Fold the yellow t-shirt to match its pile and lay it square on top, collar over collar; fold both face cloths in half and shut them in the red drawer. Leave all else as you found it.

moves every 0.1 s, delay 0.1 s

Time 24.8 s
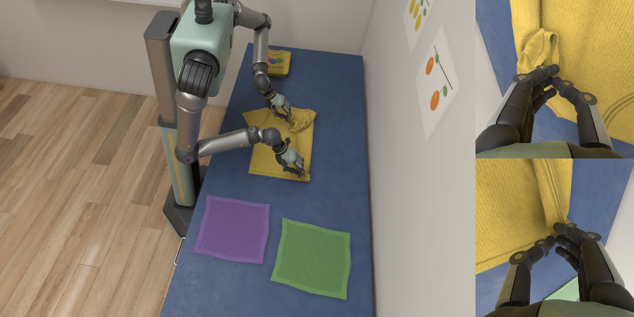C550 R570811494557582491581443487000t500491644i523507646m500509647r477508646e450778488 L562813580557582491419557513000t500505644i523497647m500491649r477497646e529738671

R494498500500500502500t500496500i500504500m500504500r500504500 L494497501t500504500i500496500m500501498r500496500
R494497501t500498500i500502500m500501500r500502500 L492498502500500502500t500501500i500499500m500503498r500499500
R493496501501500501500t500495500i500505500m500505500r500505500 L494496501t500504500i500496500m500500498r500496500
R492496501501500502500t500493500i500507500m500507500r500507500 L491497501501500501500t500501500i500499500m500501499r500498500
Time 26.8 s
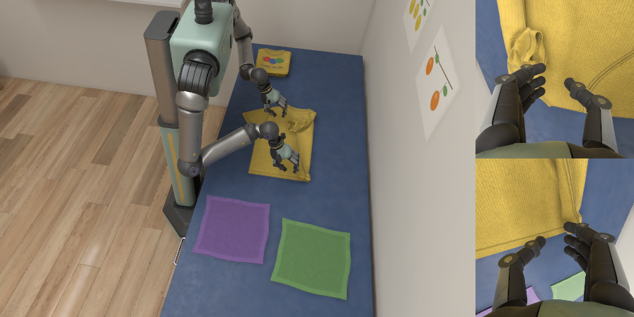C550 R560807495546589492588454486029t500476645i523523646m500523646r477523646e455775469 L553808582546588492413547514030t500525645i523477647m500477647r477477646e507754669

Le521498491
Li500499500m500499500e522498490
R495497500501500501500 L495497500501500502500r500499500
R489494502501500503500 L489494502501500504500
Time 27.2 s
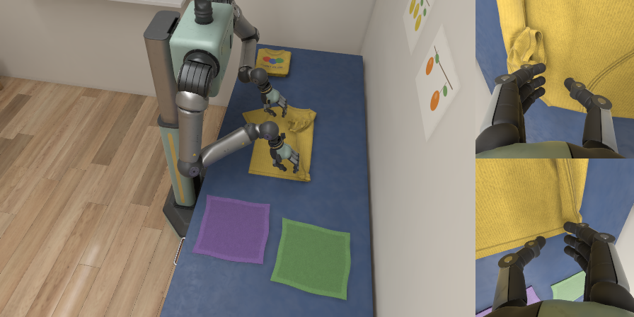C550 R560806495546589492588454486029t500476645i523523646m500523646r477523646e455775469 L553808582546588492413547514030t500525645i523477647m500477647r477477646e516753666

R484492503501500506500 L485492504502500506500
R482492502501500508500 L483492503502500508500
R482492503502500508500 L484491502502500509500
R480493504502501509500e507495488 L483492503502500509500
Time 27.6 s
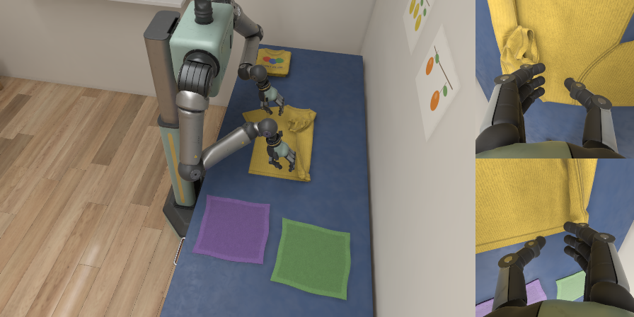C550 R554804496538592494591461486029t500476645i523523646m500523646r477523646e457772462 L547805583539592494409539515031t500525645i523476647m500476647r477476647e519751666

R479493504502501509500e506495488 L482492504501500508500
R477493504502500509500 L481492504502500508500
R479494504501500507500 L483493503502500507500
R483495503501500506500 L487494503501500506500
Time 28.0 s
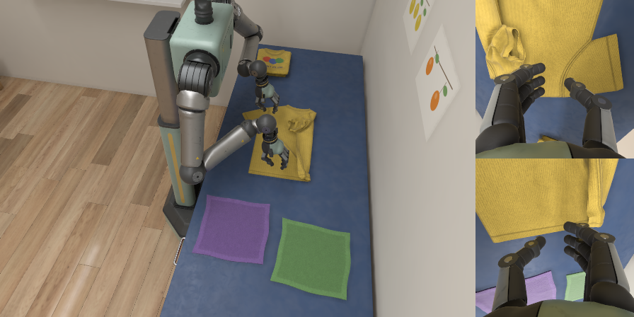C550 R545801498526596496595474484029t500476645i523523646m500523646r477523646e459770457 L540802584526596496405527516031t500525645i523476647m500476647r477476647e519751666

R487496503501500505500 L489495500500500505500e516495493
R488497503501500504500 L489497499501500504500e542482485
R490498501501500503500 L493498503502500503500e545478483
Le525486491
